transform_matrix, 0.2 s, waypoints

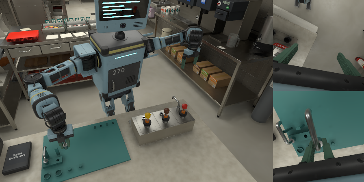R 419 -540 121, 1 -1 -100, 22 97 0, 22. L 342 383 296, 0 0 -100, 0 100 0, 110. Base. Camera 1089 -547 906, -67 44 -60, 54 84 2
right matrix: -0.974 0.225 0.006 0.419 0.225 0.974 -0.005 -0.540 -0.007 -0.004 -1.000 0.121; gripper: 0.022
left matrix: -1.000 -0.002 -0.003 0.342 -0.002 1.000 0.000 0.383 0.003 0.000 -1.000 0.296; gripper: 0.110
base: 0.000 0.000 0.000

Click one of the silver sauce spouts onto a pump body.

right matrix: -0.975 0.224 0.003 0.425 0.224 0.975 -0.001 -0.494 -0.003 -0.001 -1.000 0.144; gripper: 0.000
